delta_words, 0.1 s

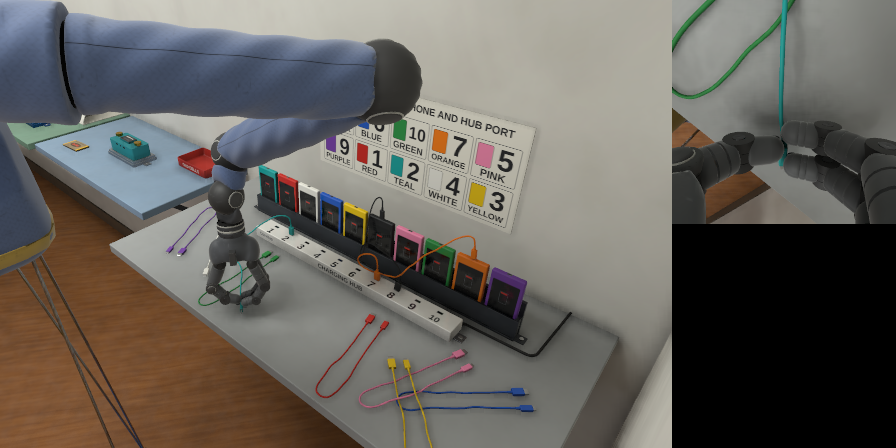R -215 782 870, 6 98 -17, 99 -4 12, 0, tips 0 -12 158, 15 7 161, -15 11 161. Base. Camera 1661, 0 54 84, 100 -1 0

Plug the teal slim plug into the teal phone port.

R right 4 up 43 away 32 tipaway 2 cw 6 tipleft 1 open 1t500510494i500491494m500491495 B500500500
